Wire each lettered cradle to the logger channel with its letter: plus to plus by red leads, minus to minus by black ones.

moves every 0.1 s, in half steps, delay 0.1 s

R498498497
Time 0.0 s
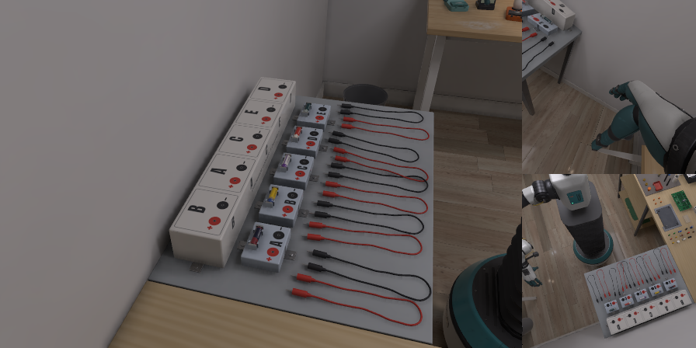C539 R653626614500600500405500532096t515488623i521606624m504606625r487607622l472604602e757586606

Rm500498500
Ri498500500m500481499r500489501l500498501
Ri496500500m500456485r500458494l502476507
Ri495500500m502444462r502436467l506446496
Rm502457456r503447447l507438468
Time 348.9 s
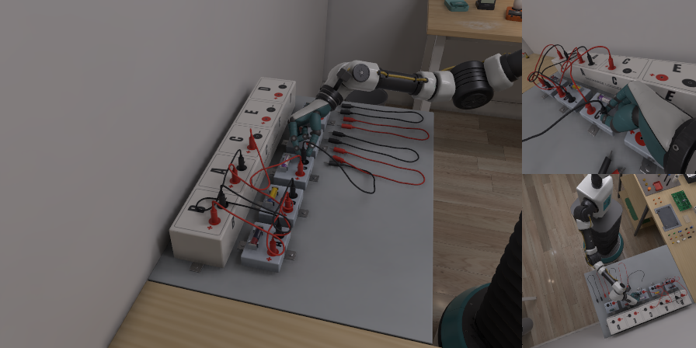C539 R523674489497569428400497501000t517537624i516558626m506545562r490543556l478542551e629647520

hold
hold
R503502498500498500500
R503502498501486509500t498526488i505471487
R502504499502472516500i505471486
R500506500501464512500
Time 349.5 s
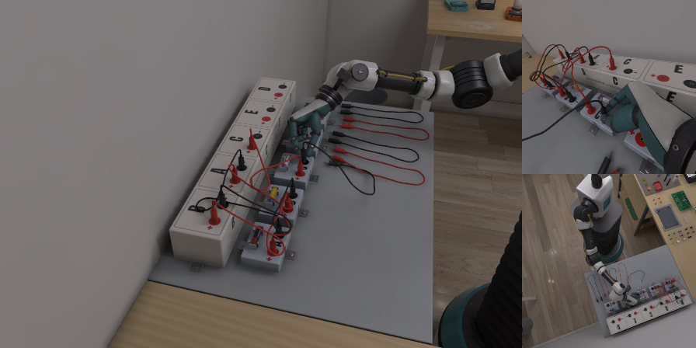C539 R523674489500569428401492492000t517537624i516558626m506545562r490543556l478542551e627644520

R497506500501466504500
R500500497501488502500
R505500496501514502500
R509500499500532500500
R510500497500538500500
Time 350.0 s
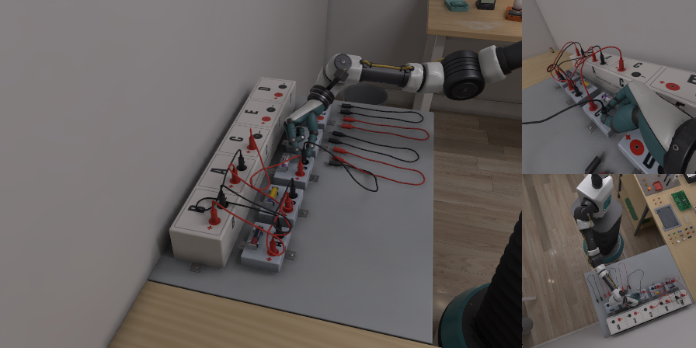C539 R523675489501570428401490488000t517537624i517558626m506545562r490543556l478542551e626644520

R508500497500520500500
R500502497500492500500
R499502498500490500500
R503502498500512500500
R508500497501520502500
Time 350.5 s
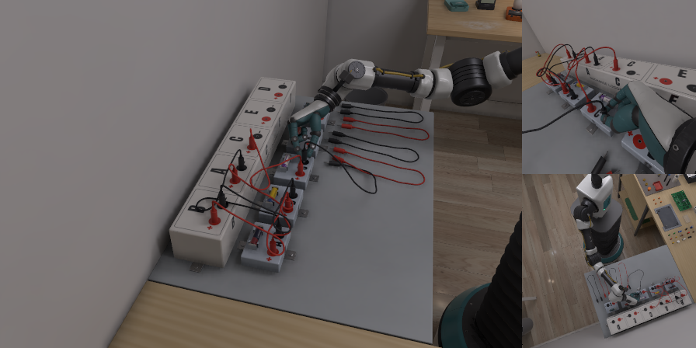C539 R523675489497570428401490494000t516537624i517558626m506545562r490543556l478542551e630647521

R506500495501514502500
hold
hold
R502500499500500500500t500525489i504473487
Rt500513496i502486495
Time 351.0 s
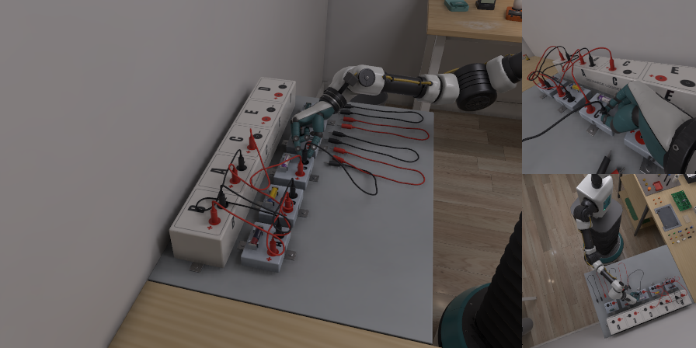C539 R523675489491570429401489502000t516537624i517558626m506545562r490543556l478542551e633649521

Rt500499500i500501500
Rt500498500i500502500
Rt499496500i499504500
Rt499491500i499508499m500499503r500498502l500499502
R503496498t499491500m500499504r500499504l501497503
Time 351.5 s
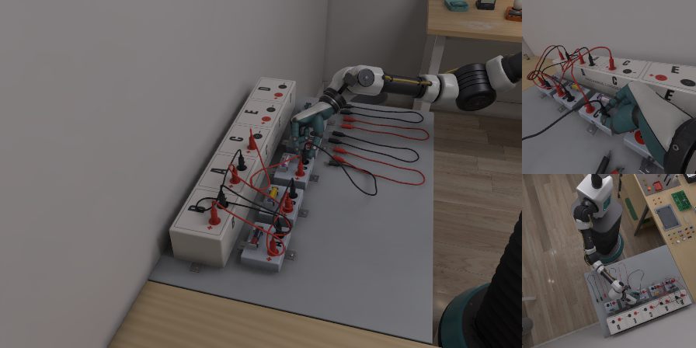C539 R523676489491570429401490502006t516532624i516562626m506545563r490543556l478541552e633649521

Rt500495500i499504499m500497506r500498507l501498505
Rt500499500i499500500m500500507l500499503
Rt500501500m500501505r500500504l500500502
R502494499t500501500m500500503r500500502l500500502
R502492499m500500502r500500502l501499502
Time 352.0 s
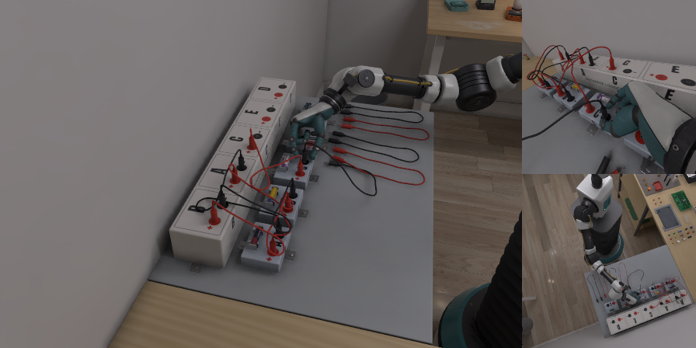C539 R523675489491570429401489502012t515527624i515566626m507544571r490541563l478539557e633649521

R503488498m500500502l500500502
R503478498m500500502r500500502l500500502
R504466495m500500502r500499501
R501466494r500499501
hold
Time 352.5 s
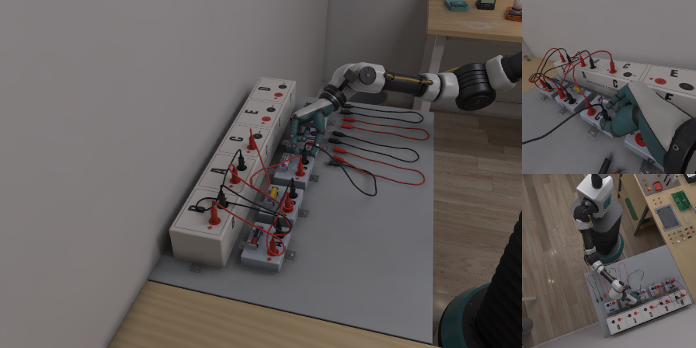C539 R523671488491570429401489502012t515528624i515566626m507543574r490540566l478539559e632649522

hold
hold
R503496498
Rt500505500i501493500
hold
R503496498i501493500
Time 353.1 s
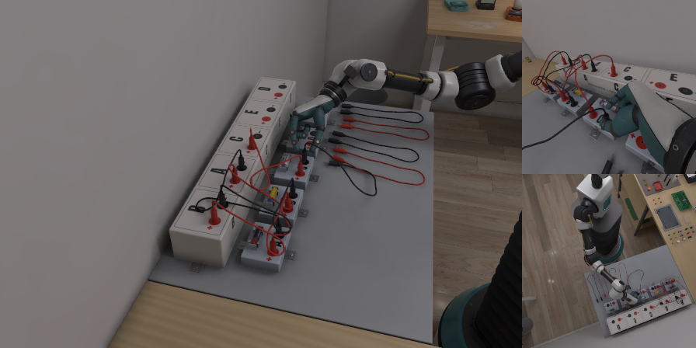C539 R523670488491570429401489502008t515530624i516563626m507543574r490540566l478539559e632649522

Rt500504500i501493500
Rt499504500i500494500
Rt500504500i501493499
Rt500505500i500495499
Rt500506498i501492497
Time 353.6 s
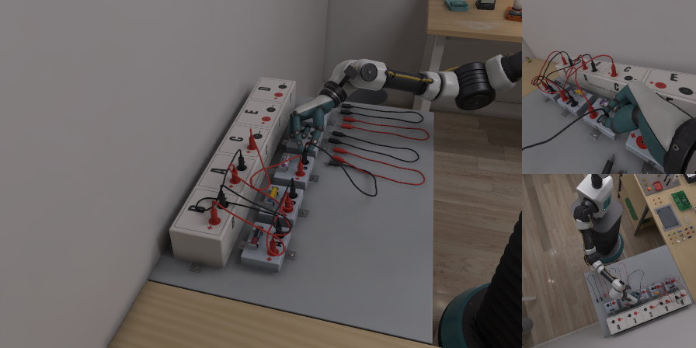C539 R523670488491570429401489502000t515535625i516554626m507543574r490540566l478539559e632649522

R503498498t501517494i503481493m500500498r500500498l501501498
R503502498t503526489i506472487m500500497r500500497
R503506500500498500500t503528487i506470485m500500497l501501497
R503514500500492500500t503529487i506470484m500500497r500500497
R501520502500484500500t503530486i506469483m500500497r500500497l500500498
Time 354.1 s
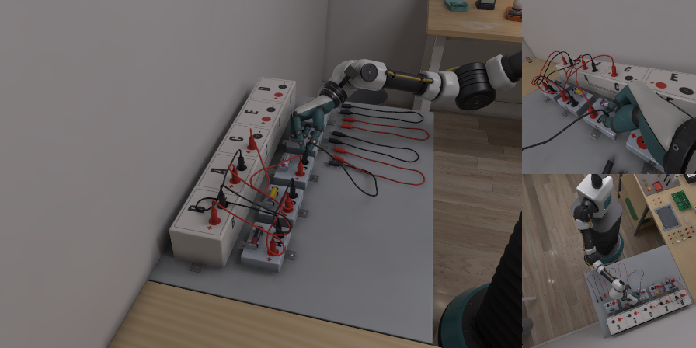C539 R523670488492569429401489501000t516537624i517552626m507543571r490540563l479540557e631648522

R501524502502478499500t503530486m500500497r500500497l500500498
R501526502502480499500m500500497r500500497l500500498
R506528501502504496500m500500497r500500497l500501498
R509526499502526496500
R510520497502524499500m500500497r500501498l500501498
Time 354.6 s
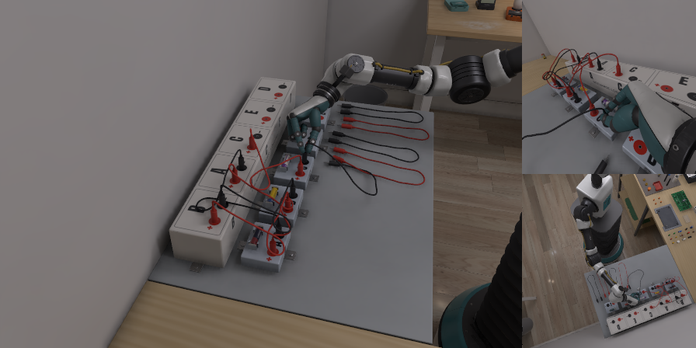C539 R523672488494569428401489498000t518537624i517552626m507543566r491540559l479541553e630647521

hold
hold
R504516499i506467482m500501499r499501499l500500499
R504506499t501525489i505472486m500501500r499501500
R503496500t499510496i501489495m500500504r500499502l501499502
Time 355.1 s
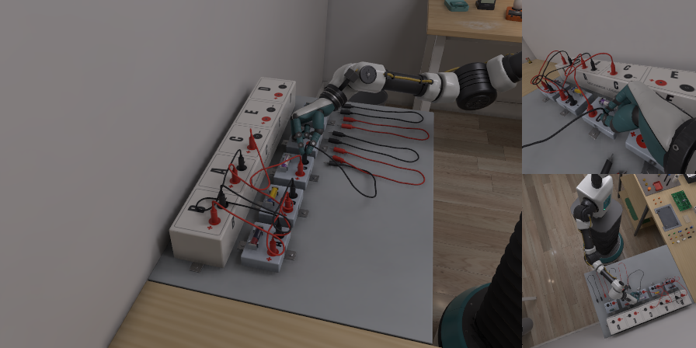C539 R523672488491569428401488502000t517538624i517553626m507544564r490541557l478541552e632649521

R503492508t498494500i499508499m500500506r500499507l501498506
R506490518t498489500i498513499m500500506r500499505l500499505
R508484536t498489500i499515499m500500506r500500504l500499503
R511474546t499492501i499511500m499500505r500500502l500500502
R510460552t500497500i500504500r500500502
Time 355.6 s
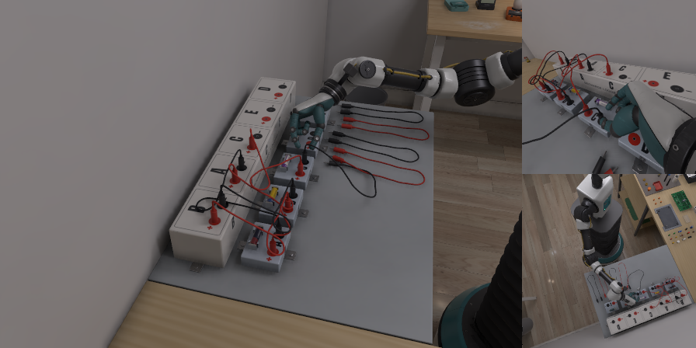C539 R524668496491570429401489502014t515526624i515568625m506544573r490540564l479539558e633647527

R509450550i500500501r500500502l500500502
R506460533t500501500r500500502
Ri500499500
hold
hold
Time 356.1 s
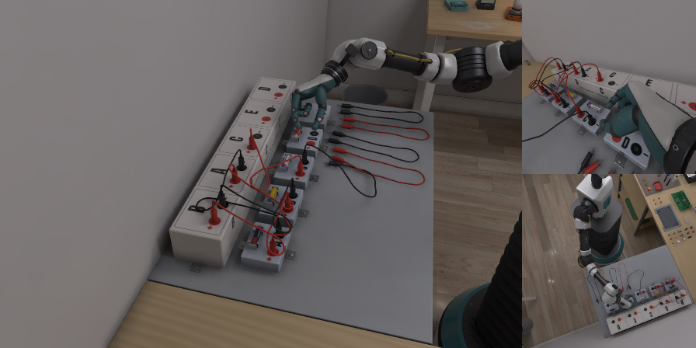C539 R525663502491570429401489502013t515527624i516567625m506544574r490540566l478539559e634643533

hold
R510496497510492503500t500503500i500498500
R518496494519484506500t501513497i501488497m500500498r500500498l501500499
R525496490533474511500t500505499i500495499m501500500r500500499l501500500
R531498488541468512500t502515496i502486496m500500498r500500498l500500498
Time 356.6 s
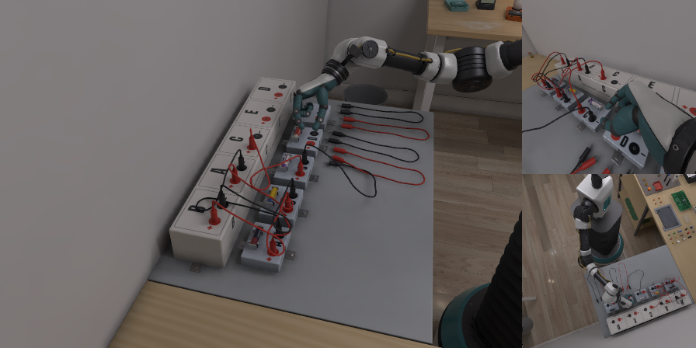C539 R528663501496580441402485486002t515535623i516560624m506544573r490540565l479539559e634643533

R534498485547464513500t500494502i499505502m500500502r500500501l500500501
R537498486548462515500m500500501
R538500485548462515500
R538504485547462513500
R538508485547462513500
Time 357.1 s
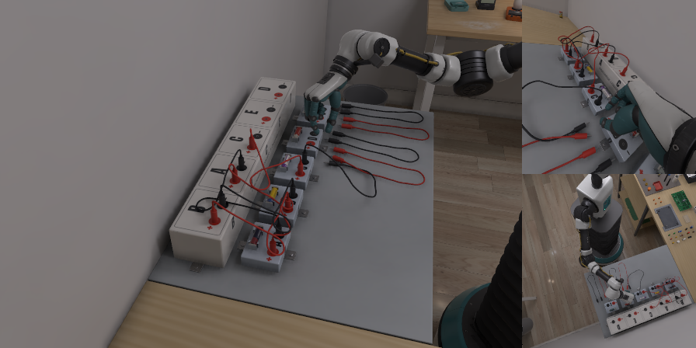C539 R537665499498598478415487449009t515530625i515564625m506544574r490540566l479539559e634645530

R537516486547464513500
R537528486544466513500
R535538487538468512500
R523540491526478509500
R511538495512490503500
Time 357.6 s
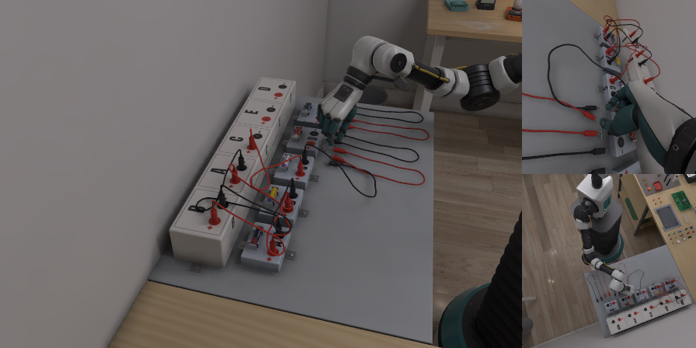C539 R544674498490599508432499427009t515529625i515564625m506544574r490540566l479539560e638652523

R503526498
R503516500
R504504499500500500500
R503500498
hold
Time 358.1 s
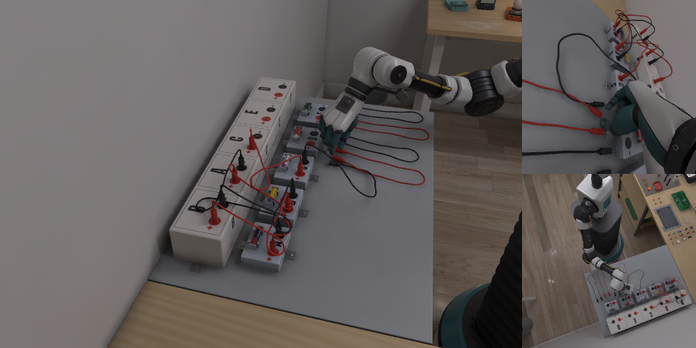C539 R545678498490599509432500427009t515529625i515564625m506544574r490540566l479539560e639654522

hold
hold
R502506499501500502500
R502518499
R502520499
R500512500
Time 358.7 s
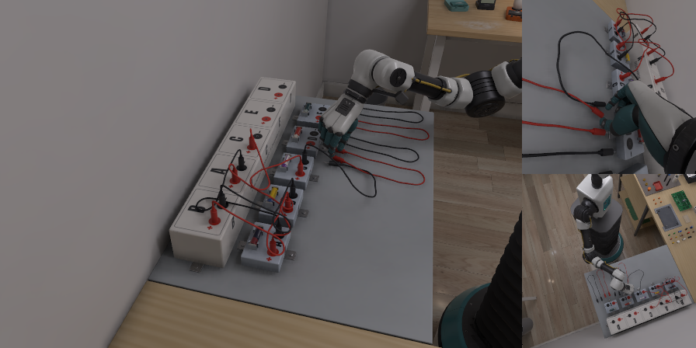C539 R544681498490599509432500427009t515529625i515564625m506544574r490540566l479539560e640655521

R500510500
R503512500
R504508499
hold
hold
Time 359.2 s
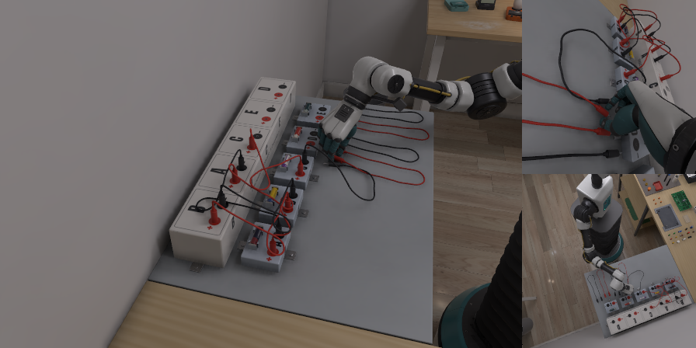C539 R544684498489599509432500427009t515529625i515564625m506544574r490540566l479539560e640656521

Rt500499500
hold
Ri500501500
Rt500506500i500495500
Rt500505500
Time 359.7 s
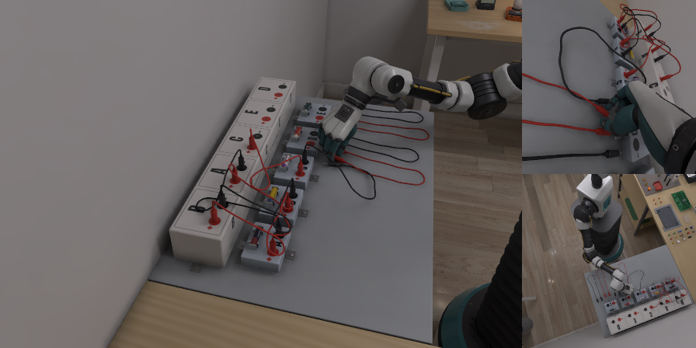C539 R544684498490599509432500427009t515529624i515564625m506544574r490540566l479539560e640656521

Rt500506500
Rt500505500i501494500
Rt500505500i501494500
Rt500502499i500498499
Rt501506497i501493497m500500499r500500499l500500499
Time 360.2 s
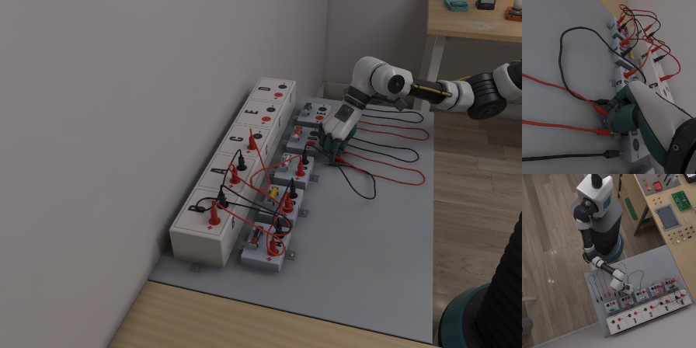C539 R544684498489599509432500427001t515535625i516559627m506544574r490540566l479539560e640656521

Rt501512496i502488495m500500497r500500497l500500497
Rt502515495i503485494l501500497
Rm500500497r500500497
Rm500500497r500500497l501501498
Rm500500497l500500498
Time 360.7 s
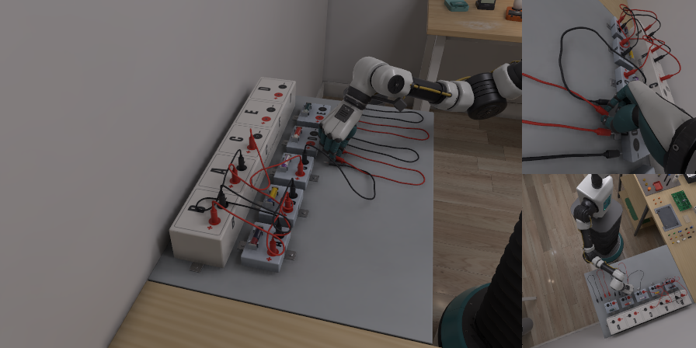C539 R544684498489599509432500427000t515536624i517558625m507544570r490540562l479539556e640656521

Rm500500497r500500497l500500498
Rm500500497r500500497l500500498
R502494499
R502488499500498500500m500500497r500501497l500501498
R501478494500490500500
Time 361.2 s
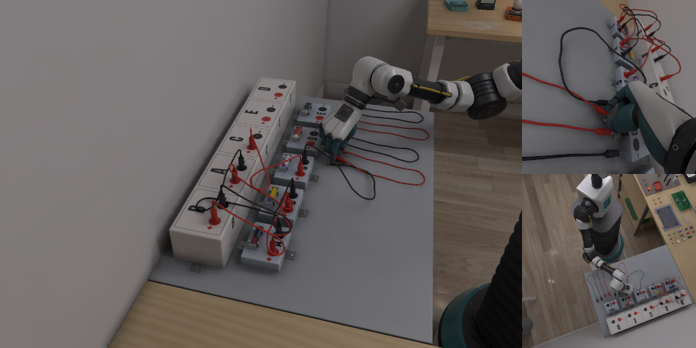C539 R544683498490599509433500426000t515536624i517558625m507544566r490540558l479540553e640655521

R499468486501476502500m500500497l500501498
R495468472501462502500
R493476456500450500500i501487495m500501498r499501499l500501499
R489488444499442498500
R488500439500438500500
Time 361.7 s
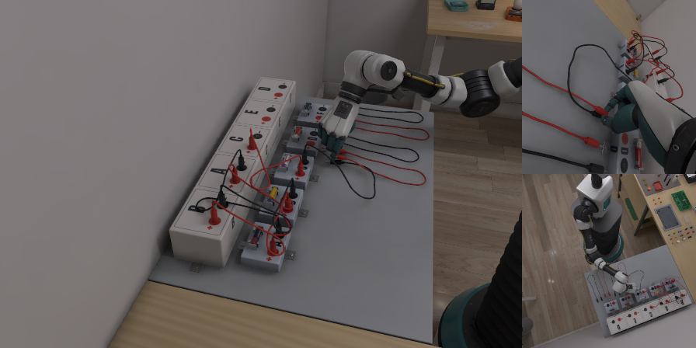C539 R542679488487599505467500405000t515536624i516558625m507545563r490541556l478542551e631650515

R490510445500444500500r500502499
R494516457500452500500
R496516474500468500500
R499514486500482500500
R503510493
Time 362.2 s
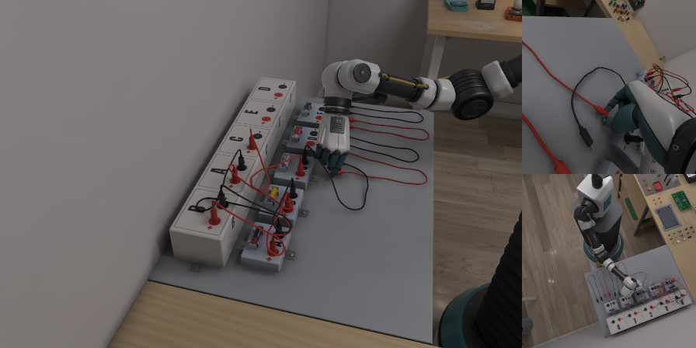C539 R540683480486599500498500400001t515536624i516558625m507545563r490543556l478542551e622644504

hold
hold
hold
hold
Rt501514495
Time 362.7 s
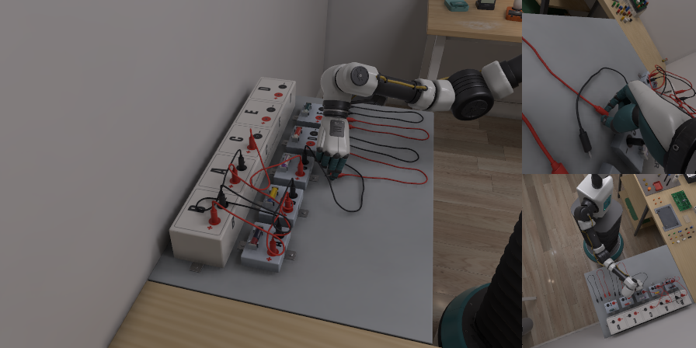C539 R540684480486599500498500400001t515536624i516558625m507545563r490543556l478542551e622644504

Rt501511496i502490496m500500501r500500501l500500501
Rt500502499i500498499m500500502r500499503l501498503
Rt500493500i499506500m500499506r500499506l501497505
Rt500491500i499508500m499499510r500498506l500498504
Rt500491500i499509500l500499503
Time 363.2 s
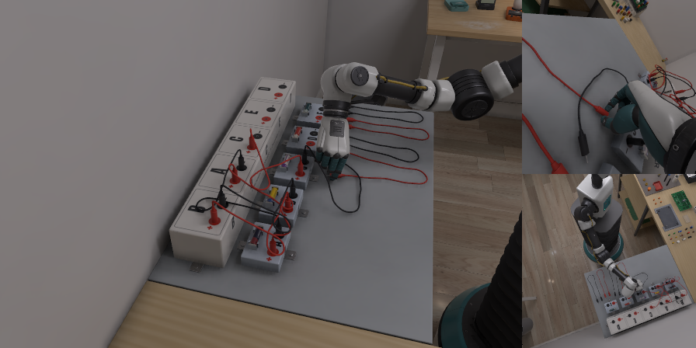C539 R540684480486599500498500400009t515529624i515564625m506544570r490541562l478539556e622644504

Rt500495500i500505500r500500502l500500502
Rt500499500i500501500m500500502r500500502
Rr500500502l501500502
R502494499r500500502
R502490499501500502500r500500502l501500502
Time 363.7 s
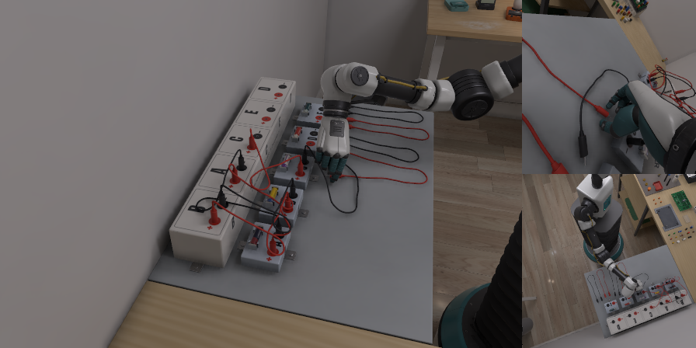C539 R540683480486599501498500400013t515527624i515567625m506544574r490541565l479539558e622644504

R504480502500502507500
R507470507502504516500r500499501l500500501
R516466518504508529500
R523468528505512541500
R527476535506516550500
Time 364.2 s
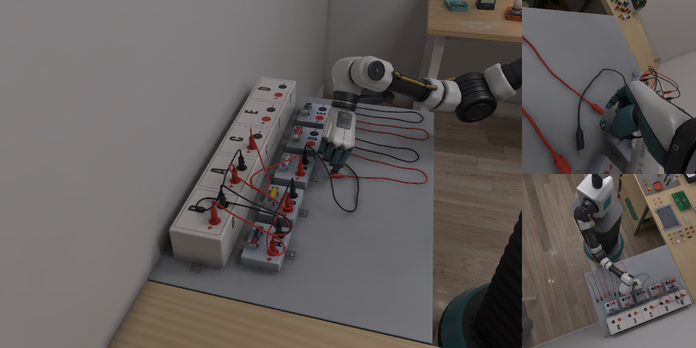C539 R541677483468595504492502400013t515527624i515567625m506544574r490540566l479539559e631652512

R527492537506518557500
R525506531508518559500
R519510523506514550500
R511506512503510535500
R505502504
